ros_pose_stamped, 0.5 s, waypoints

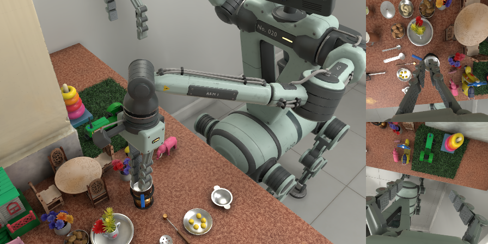R 528 -173 280, 0 0 -100, 0 -100 0, 116. L 715 114 111, 12 1 -99, 7 -100 0, 11. Camera 936 502 691, -48 -54 -69, -75 66 0
right_pose: {position: {x: 0.5280, y: -0.1726, z: 0.2796}, orientation: {x: 1.000, y: 0.000, z: 0.001, w: 0.000}}
right_gripper: {position: 0.1160}
left_pose: {position: {x: 0.7150, y: 0.1140, z: 0.1109}, orientation: {x: -0.998, y: -0.035, z: -0.061, w: 0.002}}
left_gripper: {position: 0.0110}

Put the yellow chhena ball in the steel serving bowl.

right_pose: {position: {x: 0.5280, y: -0.1725, z: 0.2795}, orientation: {x: 1.000, y: 0.000, z: 0.000, w: 0.000}}
left_pose: {position: {x: 0.7069, y: 0.1039, z: 0.1051}, orientation: {x: -0.996, y: -0.086, z: -0.002, w: 0.002}}
